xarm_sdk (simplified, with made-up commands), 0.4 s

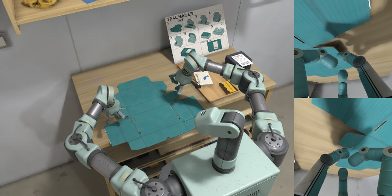R 677 -197 70, 35 16 -92, 0 99 17, 14, tips 0 7 142, 17 10 108, -16 9 108. L 674 178 41, 35 -16 -92, -1 99 -17, 14, tips 0 -7 142, 17 -10 109, -16 -10 108. Base. Camera -318 356 1061, 69 -26 -68, -39 -92 -5
right.set_servo_cartesian([676.9, -197.2, 70.3, 169.5, 20.0, 176.7])
right.set_gripper_position(86)
right.move_thumb(0.0, 7.3, 141.9)
right.move_index(16.8, 9.9, 108.3)
right.move_middle(-16.3, 9.4, 107.9)
left.set_servo_cartesian([674.1, 177.5, 41.2, -169.4, 19.9, -175.8])
left.set_gripper_position(86)
left.move_thumb(0.0, -7.1, 142.3)
left.move_index(16.9, -9.7, 108.6)
left.move_middle(-16.3, -9.7, 108.4)
base.move(0.0, 0.0, 0.0)

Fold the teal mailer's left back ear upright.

right.set_servo_cartesian([676.7, -198.0, 71.1, 169.5, 19.9, 176.6])
right.set_gripper_position(59)
right.move_thumb(0.0, 0.3, 146.9)
right.move_index(16.1, 9.9, 108.9)
right.move_middle(-15.7, 9.0, 108.5)
left.set_servo_cartesian([673.6, 183.8, 11.5, -169.4, 19.9, -175.8])
left.set_gripper_position(60)
left.move_thumb(0.0, -0.7, 146.4)
left.move_index(17.0, -9.7, 108.5)
left.move_middle(-16.3, -9.8, 108.3)
base.move(-0.1, 0.1, 0.0)
